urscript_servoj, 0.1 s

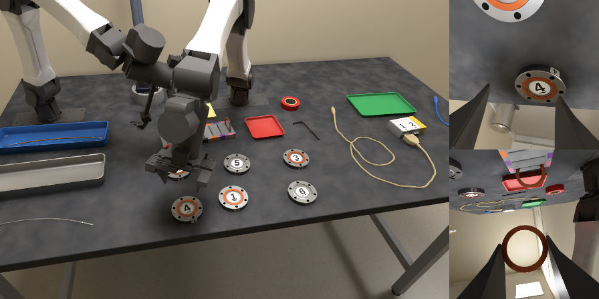R joints 57 9 114 -3 55 -21, 248 141 954, -9 91 -42, -99 -12 -5, 47. L joints 27 29 84 45 85 7, 450 73 878, 30 -26 -92, 39 91 -13, 72. Camera 908 59 1393, -72 17 -67, 20 98 4
servoj([0.9913, 0.1603, 1.9863, -0.0448, 0.9617, -0.3741]) # right
rq_move(94) # right
servoj([0.4795, 0.5023, 1.4583, 0.7818, 1.4776, 0.1232]) # left
rq_move(10) # left

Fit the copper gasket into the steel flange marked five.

servoj([0.8693, 0.0472, 2.1712, -0.2515, 0.8344, -0.3210]) # right
rq_move(101) # right
servoj([0.4252, 0.3468, 1.5261, 0.8196, 1.2848, 0.1943]) # left
rq_move(9) # left
